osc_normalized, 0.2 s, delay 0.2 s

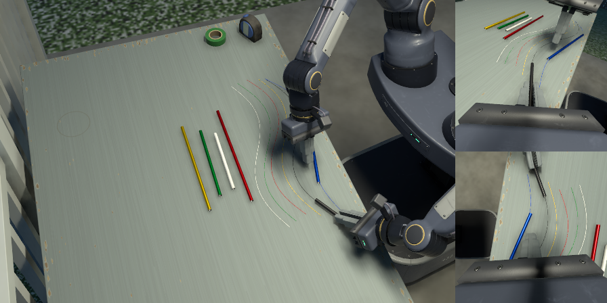R 521 41 38, 4 35 -94, 99 8 8, 0. L 528 214 19, 29 -77 -57, -94 -35 0, 8. Camera 1057 714 1196, -25 -54 -80, -90 44 -2

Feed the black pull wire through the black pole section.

[-0.082, -0.196, 0.003, 0.204, 0.004, -0.110, 0.93, 0.000, 0.000, 0.000, 0.000, 0.000, 0.000, 0.89]
